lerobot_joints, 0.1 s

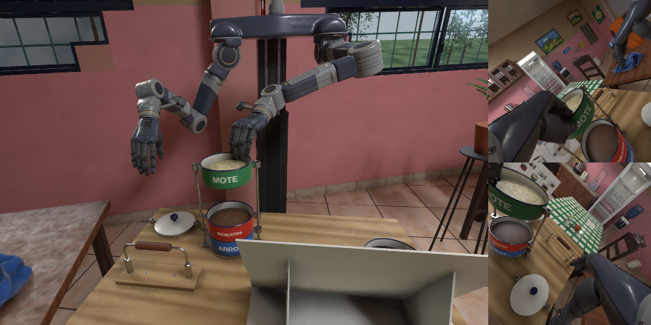R joints 79 35 -47 97 42 -84 -19, 451 -447 231, 0 1 -100, 100 -1 0, 96, tips 15 -12 123, 21 106 124, 4 106 125, -13 107 122, -28 104 102. L joints -2 83 -110 84 12 -48 93, 518 -193 264, 37 -25 -89, -71 55 -45, 0, tips 16 -41 124, 21 -54 126, 4 -52 125, -12 -56 121, -27 -61 109. Torso joints 694. Base. Camera 1220 -198 529, -92 3 -38, 5 100 -4
{"right_j1.pos": 78.9, "right_j2.pos": 34.7, "right_j3.pos": -46.9, "right_j4.pos": 96.6, "right_j5.pos": 41.8, "right_j6.pos": -84.1, "right_j7.pos": -19.5, "right_grip.pos": 100, "right_thumb_x.pos": 14.9, "right_thumb_y.pos": -12.1, "right_thumb_z.pos": 123.1, "right_index_x.pos": 21.1, "right_index_y.pos": 105.7, "right_index_z.pos": 124.2, "right_middle_x.pos": 3.9, "right_middle_y.pos": 106.3, "right_middle_z.pos": 125.3, "right_ring_x.pos": -12.5, "right_ring_y.pos": 106.7, "right_ring_z.pos": 121.6, "right_little_x.pos": -28.2, "right_little_y.pos": 104.4, "right_little_z.pos": 102.2, "left_j1.pos": -2.2, "left_j2.pos": 83.1, "left_j3.pos": -110.3, "left_j4.pos": 84.0, "left_j5.pos": 12.1, "left_j6.pos": -47.7, "left_j7.pos": 93.4, "left_grip.pos": 0, "left_thumb_x.pos": 15.9, "left_thumb_y.pos": -40.8, "left_thumb_z.pos": 123.9, "left_index_x.pos": 20.9, "left_index_y.pos": -53.7, "left_index_z.pos": 125.6, "left_middle_x.pos": 4.1, "left_middle_y.pos": -52.5, "left_middle_z.pos": 124.6, "left_ring_x.pos": -12.0, "left_ring_y.pos": -56.5, "left_ring_z.pos": 121.2, "left_little_x.pos": -26.8, "left_little_y.pos": -61.3, "left_little_z.pos": 109.1, "t1.pos": 693.6, "forward.pos": 0.0, "left.pos": 0.0, "turn_left.pos": 0.0}

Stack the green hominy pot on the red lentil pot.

{"right_j1.pos": 79.1, "right_j2.pos": 34.3, "right_j3.pos": -47.1, "right_j4.pos": 96.5, "right_j5.pos": 41.6, "right_j6.pos": -83.7, "right_j7.pos": -19.8, "right_grip.pos": 100, "right_thumb_x.pos": 14.9, "right_thumb_y.pos": -12.0, "right_thumb_z.pos": 123.1, "right_index_x.pos": 21.1, "right_index_y.pos": 105.6, "right_index_z.pos": 124.3, "right_middle_x.pos": 3.9, "right_middle_y.pos": 106.3, "right_middle_z.pos": 125.3, "right_ring_x.pos": -12.6, "right_ring_y.pos": 106.7, "right_ring_z.pos": 121.6, "right_little_x.pos": -28.2, "right_little_y.pos": 104.3, "right_little_z.pos": 102.2, "left_j1.pos": -2.7, "left_j2.pos": 81.4, "left_j3.pos": -111.4, "left_j4.pos": 83.0, "left_j5.pos": 9.0, "left_j6.pos": -47.5, "left_j7.pos": 95.5, "left_grip.pos": 0, "left_thumb_x.pos": 15.2, "left_thumb_y.pos": -77.1, "left_thumb_z.pos": 103.6, "left_index_x.pos": 18.7, "left_index_y.pos": -30.5, "left_index_z.pos": 114.0, "left_middle_x.pos": 4.4, "left_middle_y.pos": -44.0, "left_middle_z.pos": 119.6, "left_ring_x.pos": -11.5, "left_ring_y.pos": -52.7, "left_ring_z.pos": 119.2, "left_little_x.pos": -26.8, "left_little_y.pos": -59.6, "left_little_z.pos": 108.8, "t1.pos": 696.8, "forward.pos": 0.0, "left.pos": 0.0, "turn_left.pos": 0.0}
